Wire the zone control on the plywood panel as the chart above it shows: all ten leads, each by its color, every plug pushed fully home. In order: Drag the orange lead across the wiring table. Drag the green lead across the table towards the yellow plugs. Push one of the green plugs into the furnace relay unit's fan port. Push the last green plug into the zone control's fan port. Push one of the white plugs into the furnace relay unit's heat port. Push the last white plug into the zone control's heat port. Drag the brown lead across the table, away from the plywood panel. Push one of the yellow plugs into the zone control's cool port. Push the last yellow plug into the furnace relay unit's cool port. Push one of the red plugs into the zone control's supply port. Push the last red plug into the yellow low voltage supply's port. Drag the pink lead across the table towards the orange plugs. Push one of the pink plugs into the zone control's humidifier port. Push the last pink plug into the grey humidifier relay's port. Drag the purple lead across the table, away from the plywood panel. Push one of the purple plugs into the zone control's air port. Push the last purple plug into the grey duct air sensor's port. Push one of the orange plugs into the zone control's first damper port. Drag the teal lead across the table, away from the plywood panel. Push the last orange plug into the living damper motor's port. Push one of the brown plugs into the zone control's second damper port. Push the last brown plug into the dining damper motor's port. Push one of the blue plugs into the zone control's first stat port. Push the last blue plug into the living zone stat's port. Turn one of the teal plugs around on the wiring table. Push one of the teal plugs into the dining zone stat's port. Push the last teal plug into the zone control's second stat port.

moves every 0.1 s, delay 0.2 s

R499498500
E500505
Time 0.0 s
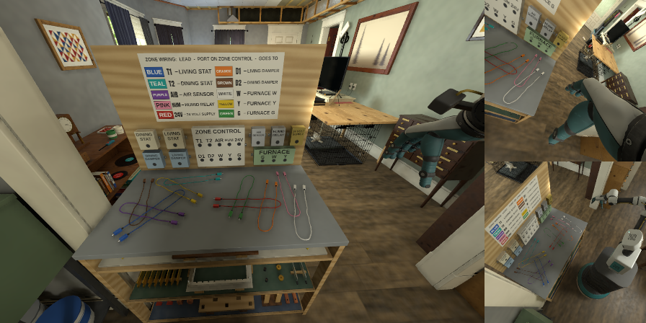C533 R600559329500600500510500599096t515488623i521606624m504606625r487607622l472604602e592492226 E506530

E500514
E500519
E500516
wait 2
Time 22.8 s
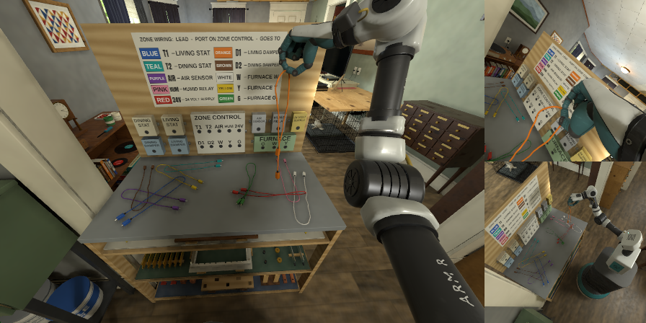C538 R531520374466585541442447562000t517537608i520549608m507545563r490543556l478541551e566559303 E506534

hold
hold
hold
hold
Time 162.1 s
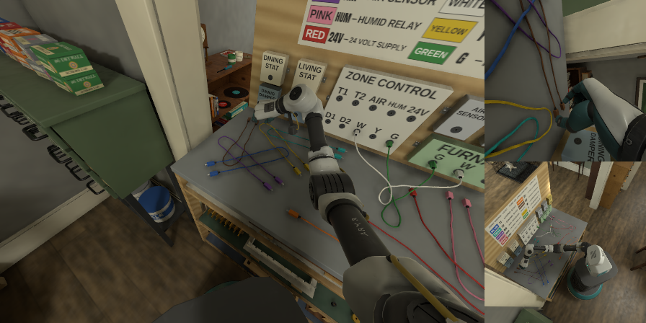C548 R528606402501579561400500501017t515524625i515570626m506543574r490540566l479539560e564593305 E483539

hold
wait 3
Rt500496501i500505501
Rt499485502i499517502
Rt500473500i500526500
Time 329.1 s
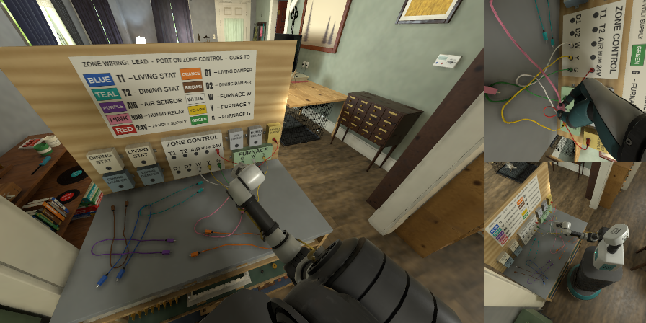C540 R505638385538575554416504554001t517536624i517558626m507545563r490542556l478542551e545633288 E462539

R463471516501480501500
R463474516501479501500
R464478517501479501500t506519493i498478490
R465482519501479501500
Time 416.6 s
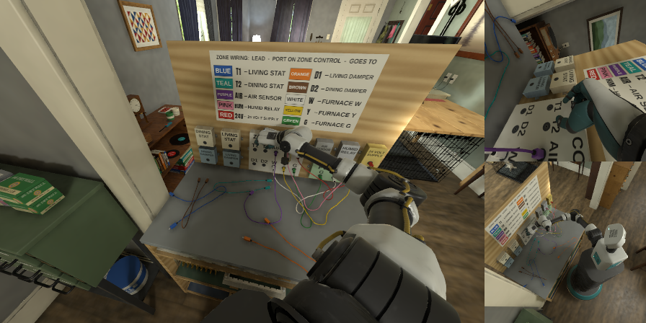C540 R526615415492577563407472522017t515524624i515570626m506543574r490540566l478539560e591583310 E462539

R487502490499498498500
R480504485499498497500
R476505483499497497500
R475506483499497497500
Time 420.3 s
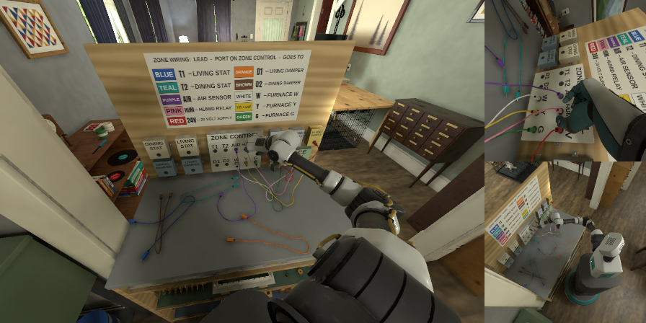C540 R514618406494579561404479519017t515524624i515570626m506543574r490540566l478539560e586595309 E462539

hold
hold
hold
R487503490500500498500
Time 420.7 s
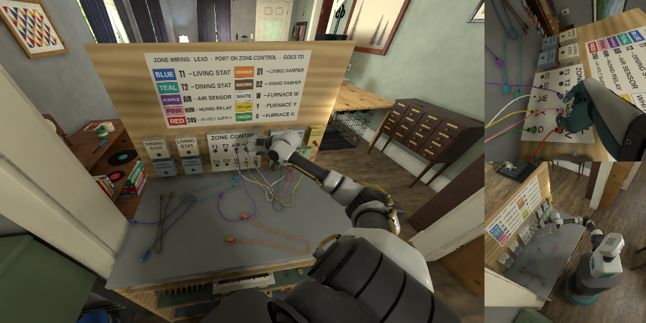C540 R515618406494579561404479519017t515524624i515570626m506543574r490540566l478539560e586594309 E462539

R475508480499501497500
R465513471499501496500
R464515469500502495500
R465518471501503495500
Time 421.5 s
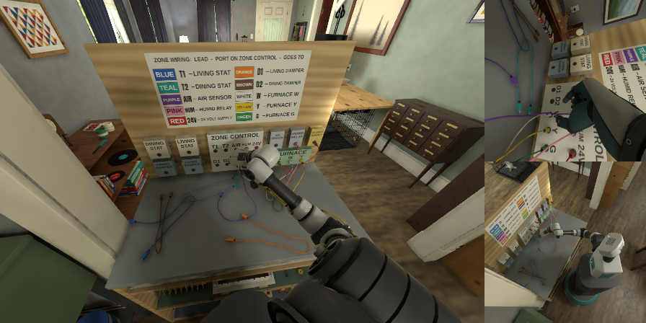C540 R497628392503579561404486523017t515524624i515570626m506543574r490540566l478539560e566619302 E462539

R468521483502504496500
R466523484502504495500
R464526486502504494500
R463536489503504493500
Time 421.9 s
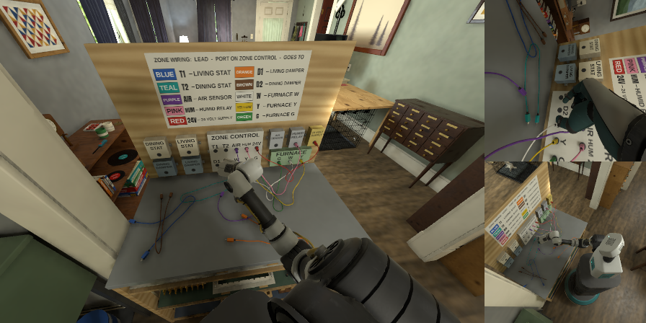C540 R486637386511577563404491528017t515524624i515570626m506543574r490540566l478539560e544632291 E462539

R465544493503504492500
R476549497502503494500
R489547501
R498539502
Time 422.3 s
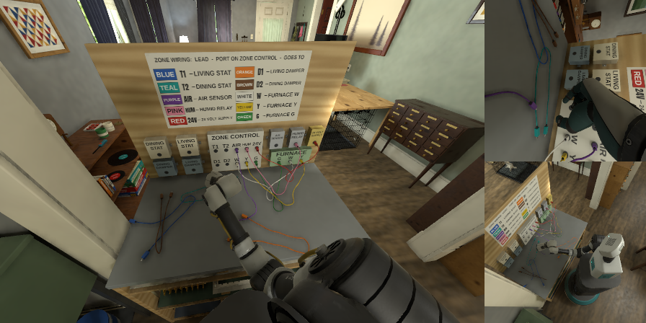C540 R473651383521574564405499532017t515524624i515570626m506543574r490540566l478539560e522636280 E462539

R501529502
R501516500
hold
hold
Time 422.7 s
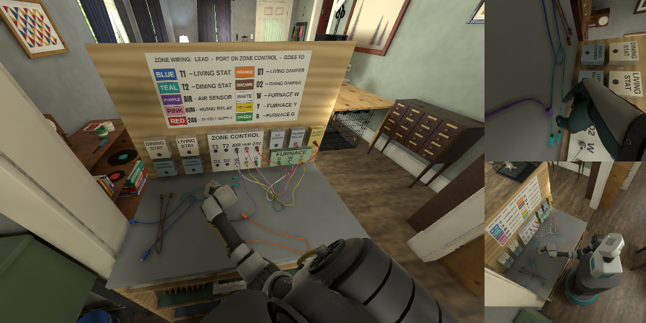C540 R472665384522573564406500533017t515524624i515570626m506543574r490540566l478539560e519637277 E462539

hold
hold
hold
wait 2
R500497500
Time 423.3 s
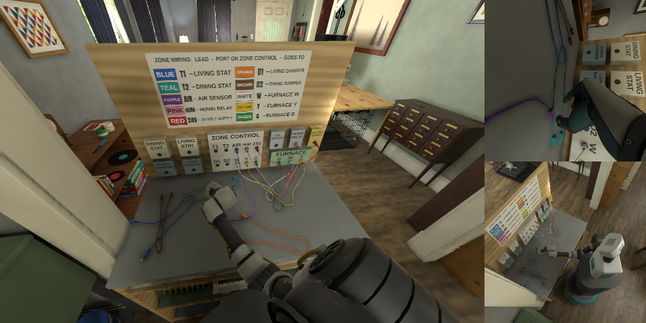C540 R472666384522573564406500533017t515524624i515570626m506543574r490540566l478539560e520637277 E462539

hold
hold
hold
R502503504501500499500
R503508509
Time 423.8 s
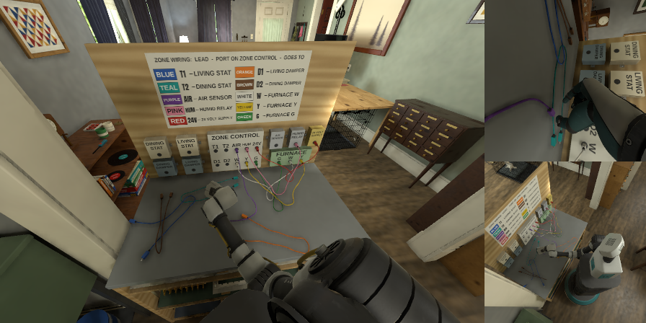C540 R472666384522573564406500533017t515524624i515570626m506543574r490540566l478539560e520637277 E462539

R504512513
R504512513500499500500
R504512511
R503511508
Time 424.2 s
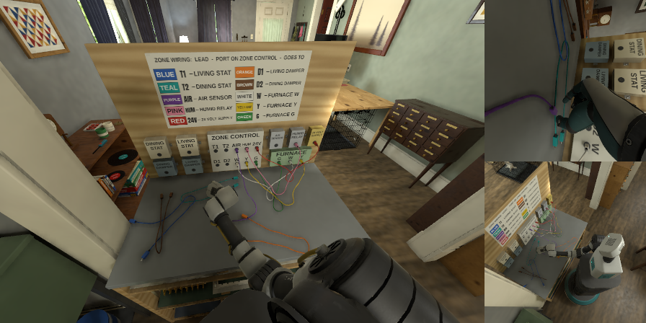C540 R473670388523573565406500533017t515524624i515570626m506543574r490540566l478539560e520636279 E462539

R501511504
R500508501
R500504500
R500501499
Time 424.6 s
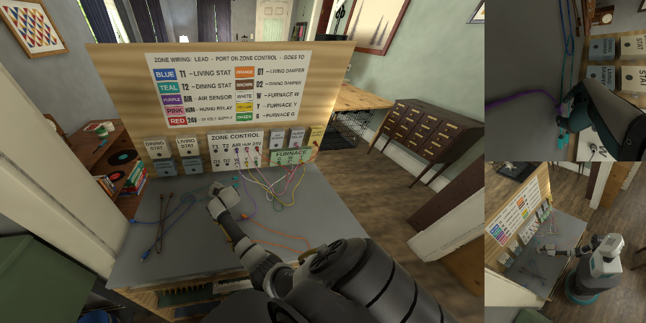C540 R474674391522573565405500532017t515524624i515570626m506543574r490540566l478539560e521635282 E462539

hold
Ri500499500
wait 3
Rt500504501i500494500
Rt500504500
Rt500505500i500493500
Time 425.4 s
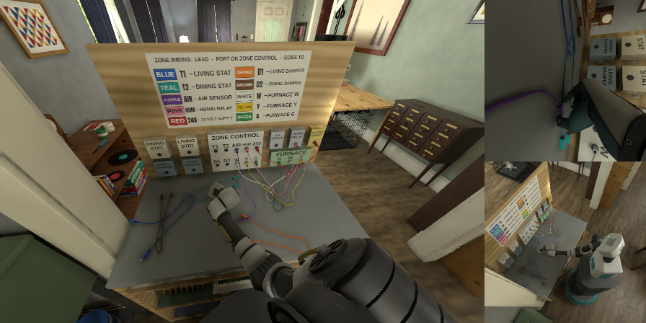C540 R474675391522573565405500532017t515524624i515570626m506543574r490540566l478539560e521635283 E462539

Rt501506500i501493500
Ri501492500
Rt500505500i501491499
Rt500501500i501490499
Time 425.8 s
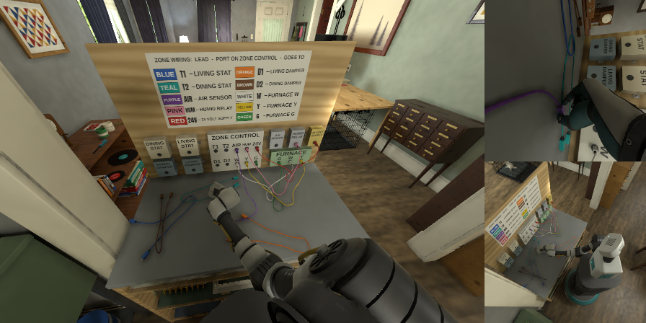C540 R474675391522573565405500532009t515530625i515564626m506543574r490540566l478539560e521635283 E462539

Ri501490499
Ri501490499
Ri502490498
Rt500503499i501493498
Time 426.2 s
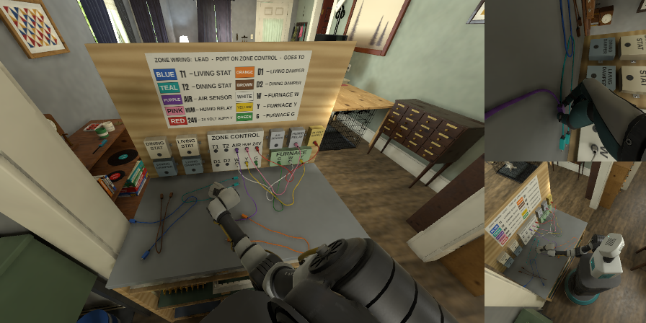C540 R474675391522573565405500532004t515531625i516558627m506543574r490540566l478539560e521635283 E462539

Rt501512497i502487496m500500499r500500499l501500499
Rt502520494i503481493m500500497r500500497l501500497
Rt503524492i505476490
R501496497m500500497r500500497l501500497
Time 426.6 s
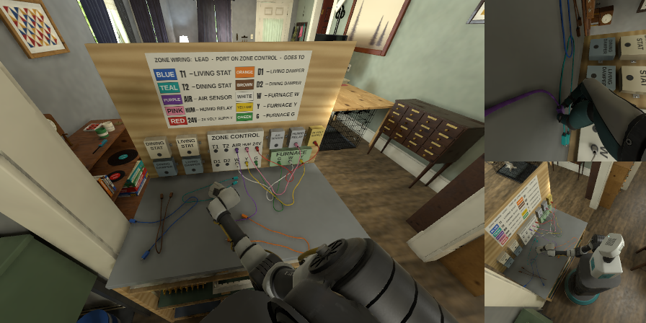C540 R474675391522573565405500532003t514530625i516554626m506543573r490541566l479539559e521635283 E462539

R500488496m500500497r500500497
R498476493m500500497r500500497l500500498
R496465490m500500497r500500497l500500498
R494457484
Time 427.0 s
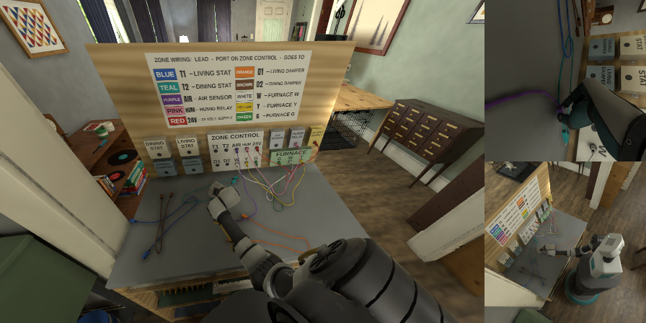C540 R474673390522573565405500532002t514531625i516553626m506544569r490540561l479539555e521635282 E462539

R493450479m500500497r500501497l500501498
R497446480500499499500
R505446488500497498500m500500497l500501498
R518449501500495495500m500501498r499501498
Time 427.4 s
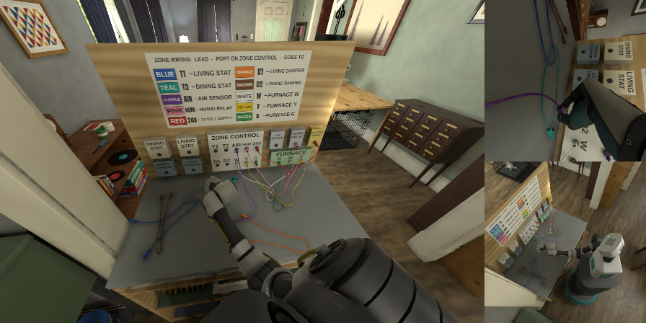C540 R472657384522573565405500532002t514531625i516553626m506544566r491541558l479540553e520636279 E462539

R529452512500493493500
R537456519499492490500
R540459521499491489500m500501499r500502499l500501499
R541461521500490488500
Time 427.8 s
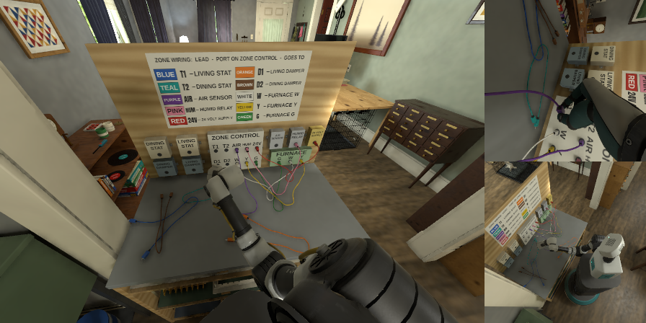C540 R480638386522571567403506525002t514531625i516553626m506544563r490542556l479541551e523635285 E462539

R542464522500490488500
R545469523499491488500
R547475526499492489500
R550481527499492489500
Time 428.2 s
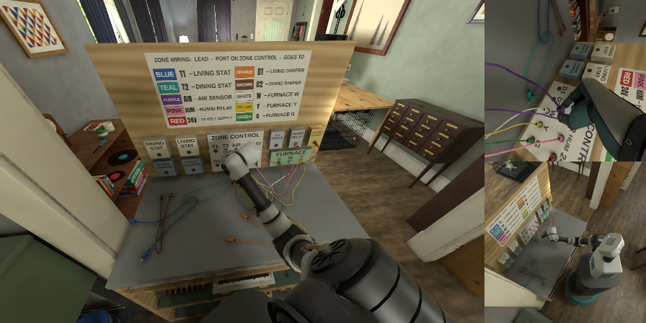C540 R495625394524568569403522513003t514531625i516553626m506545562r490543555l478542550e539627301 E462539

R551485527499492489500
R552489524498492490500
R553492522498492490500
R555495520498492491500
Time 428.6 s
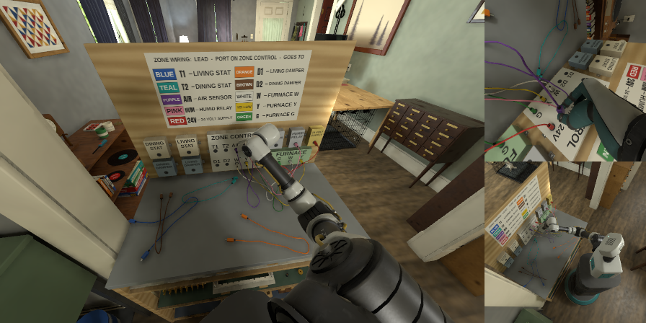C540 R514618404527565571407536502003t514531625i516553626m506545562r490543555l478542550e558614312 E462539

R556498518499492491500
R554504519499493493500
R548511522499495494500
R536517525
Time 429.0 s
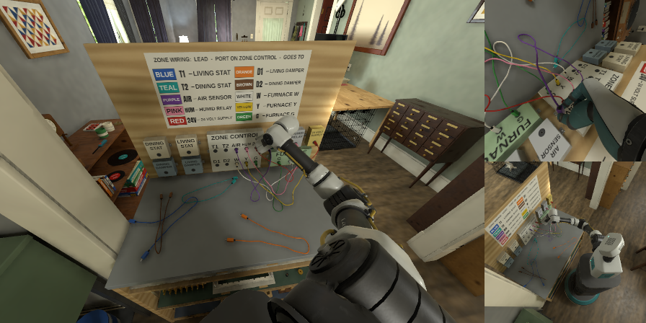C540 R535617412527564572412547492003t514531625i516553626m506545562r490543555l478542550e575599315 E462539

R522520526500499498500
R510519522
R503515515
R500509508
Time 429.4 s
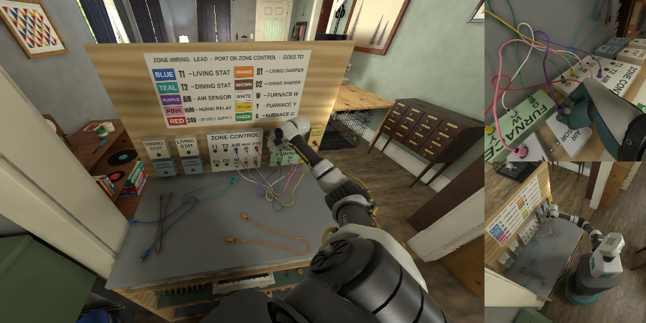C540 R548624422527563572414550488003t514531625i516553626m506545562r490543555l478542550e575596317 E462539

R500503503
hold
hold
hold
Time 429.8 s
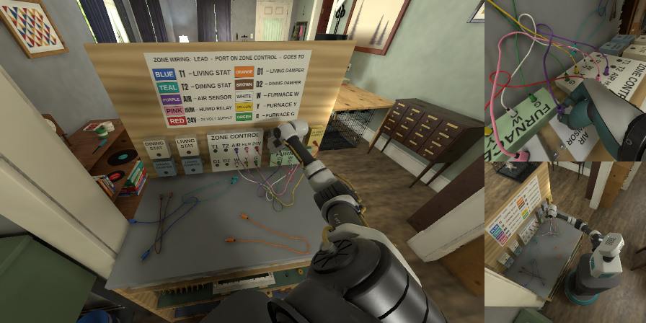C540 R549628426527563573414550488003t514531625i516553626m506545562r490543555l478542550e569598319 E462539

R499498498
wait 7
R499499500t504527490i505475488
R498500503501501500500t504528490i505474488
R497501506502502500500
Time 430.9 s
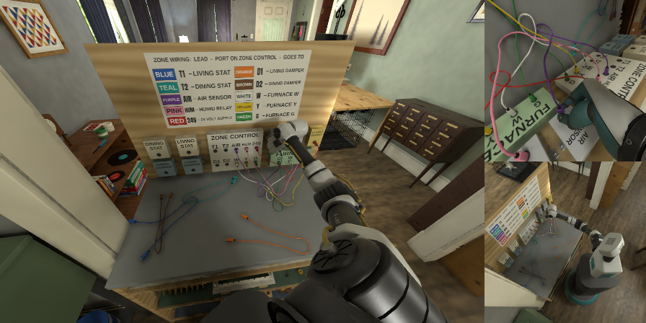C540 R549628426527563573414550488003t513531625i516553626m506545562r490543555l478542550e568598319 E462539

R496501507502503500500
R497500506
R498498506
R499498506
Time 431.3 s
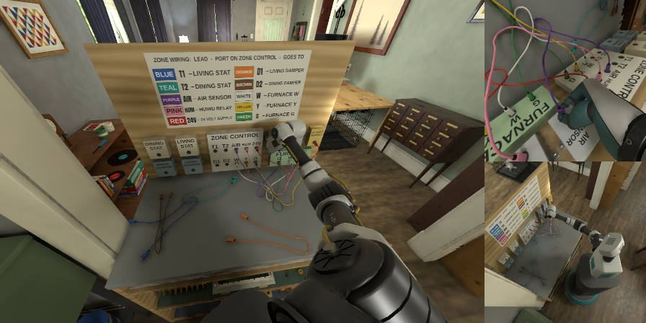C540 R548629428529562573414551491003t513531625i517553626m506545562r490543555l478542550e565599320 E462539

R499498506
R499497505
R498497504
R498497504
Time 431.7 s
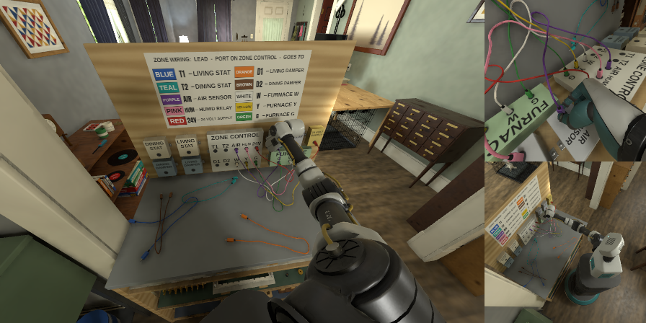C540 R548629431529562573414551492003t513531625i517553626m506545562r490543555l478542550e561599322 E462539

R498498505500499500500
R499498505
R499498505
R499498505
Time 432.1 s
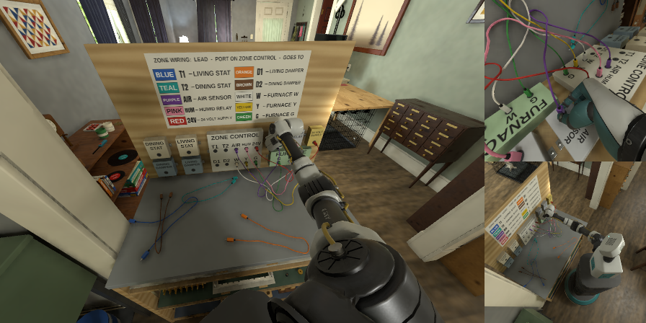C540 R548629433529562573414551491003t514531625i517552626m506545562r490543555l478542550e557598325 E462539

hold
hold
hold
hold
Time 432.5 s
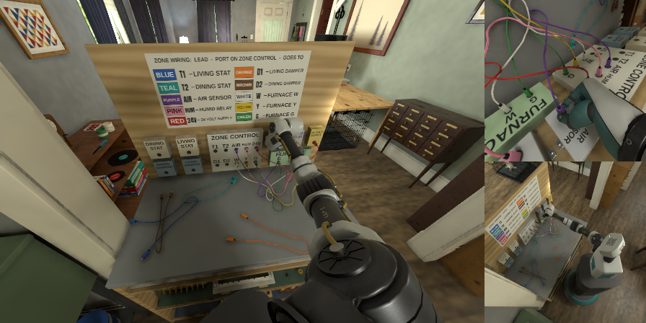C540 R548629434529562573414550491003t515531625i517552626m506545562r490543555l478542550e556598326 E462539

R499498502501500500500
R499499500502500500500
R499499501503500500500
R499499502
hold
R499498504
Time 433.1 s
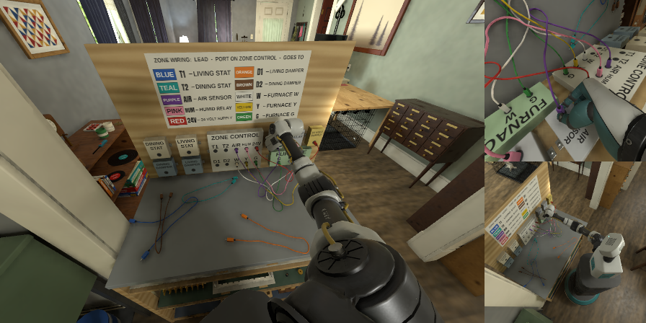C540 R548629433529561574414551492003t514531625i517552626m506545562r490543555l478542550e558598325 E462539

R498498505
R498498506
R498499506501500500500
R499499506
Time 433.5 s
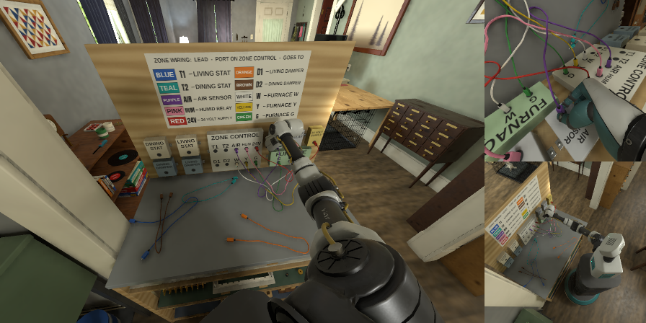C540 R548629434529561574414551492003t515531625i517552626m506545562r490543555l478542550e557598325 E462539

hold
hold
hold
R499498502
